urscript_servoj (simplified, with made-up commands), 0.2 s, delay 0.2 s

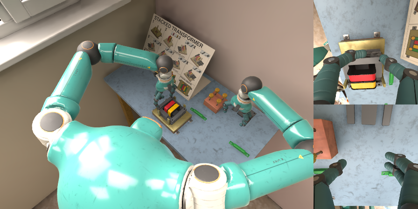R joints 65 71 -61 102 -95 83 -24, 450 -312 74, -1 0 -100, -38 -93 0, 78, tips 0 -48 145, 12 47 147, -12 47 147. L joints 94 37 -84 96 -88 79 44, 429 29 94, -2 1 -100, 83 -55 -2, 52, tips 0 37 145, 12 -6 140, -12 -58 146. Torso joints 485. Base. Camera -96 -183 916, 48 24 -84, 37 -93 -6
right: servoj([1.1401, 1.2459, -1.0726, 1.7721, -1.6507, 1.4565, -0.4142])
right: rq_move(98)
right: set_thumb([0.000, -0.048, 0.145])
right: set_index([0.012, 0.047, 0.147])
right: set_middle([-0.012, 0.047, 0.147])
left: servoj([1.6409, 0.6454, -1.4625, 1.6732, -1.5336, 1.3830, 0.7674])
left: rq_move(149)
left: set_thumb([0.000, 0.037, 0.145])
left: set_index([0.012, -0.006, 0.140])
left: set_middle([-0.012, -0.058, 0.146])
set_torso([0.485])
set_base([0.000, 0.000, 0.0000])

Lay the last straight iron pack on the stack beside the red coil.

right: servoj([1.1400, 1.2463, -1.0725, 1.7729, -1.6507, 1.4565, -0.4136])
left: servoj([1.6365, 0.6607, -1.4647, 1.7122, -1.5406, 1.3786, 0.7924])
left: rq_move(116)
left: set_thumb([0.000, 0.051, 0.146])
left: set_index([0.012, -0.049, 0.148])
left: set_middle([-0.012, -0.050, 0.147])
